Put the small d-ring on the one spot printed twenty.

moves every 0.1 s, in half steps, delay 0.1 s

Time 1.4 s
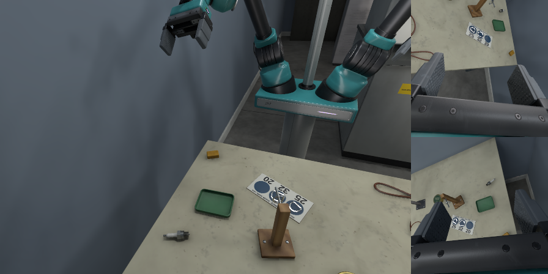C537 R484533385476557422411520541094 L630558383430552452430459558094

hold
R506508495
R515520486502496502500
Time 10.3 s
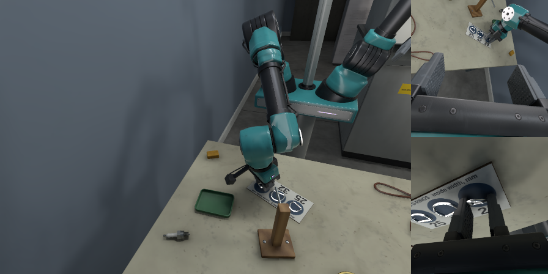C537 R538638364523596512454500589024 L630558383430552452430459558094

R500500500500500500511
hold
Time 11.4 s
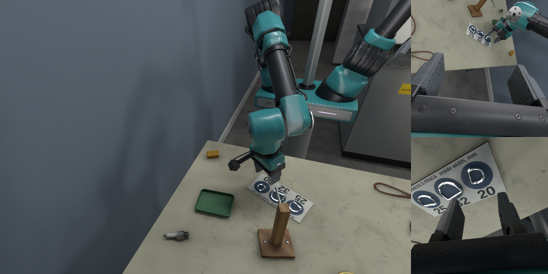C537 R540625365509599505454500589060 L630558383429552452430459558094

R523430512483500530500
R525434512485500530525
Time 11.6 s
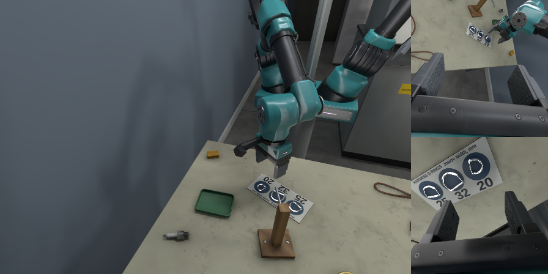C537 R542617366497600498454501589078 L630558383429552452430459558094

R525442514487500527500
R523448514488500525500
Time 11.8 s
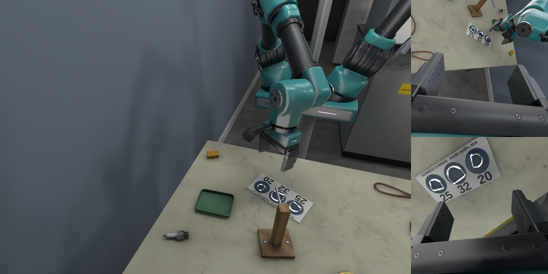C537 R545610368487599493454500589094 L630558383429552452430459558094

R519462510490500519500
R513476505493502511500
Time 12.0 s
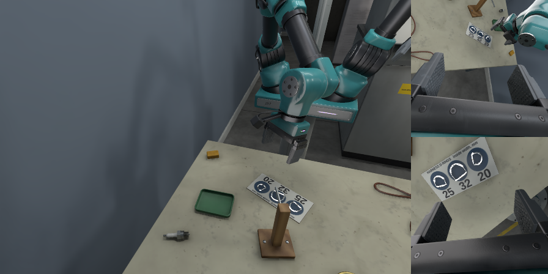C537 R547606369479597489454500589094 L630558383429552452430459558094

hold
R500498502500500502500
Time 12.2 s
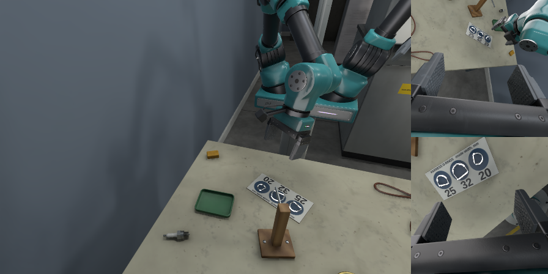C537 R548604369477597488455501589094 L630558383429552452430459558094

hold
R500500500
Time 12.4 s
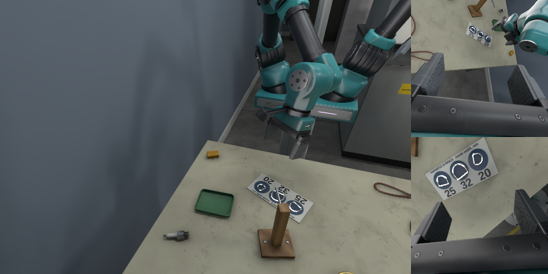C537 R548604369477597488455500589094 L630558383430552452430459558094

hold
hold
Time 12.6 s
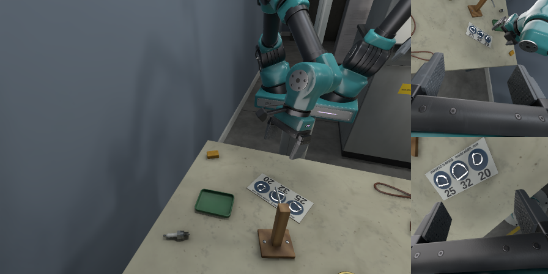C537 R548604369477597488455500589094 L630558383430552452430459558094

hold
hold
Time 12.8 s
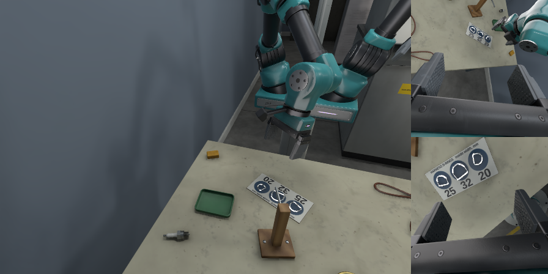C537 R548604369477597488455500589094 L630558383430552452430459558094

hold
hold
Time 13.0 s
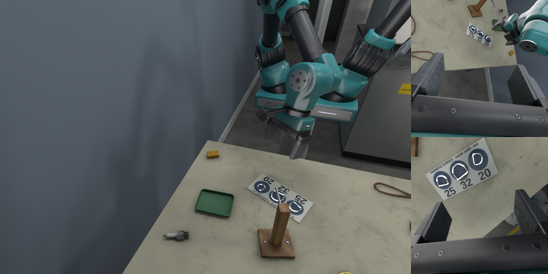C537 R548604369477597488455500589094 L630558383430552452430459558094

hold
hold
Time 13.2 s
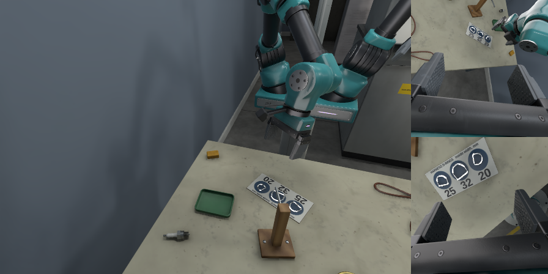C537 R548604369477597488455500589094 L630558383430552452430459558094

done
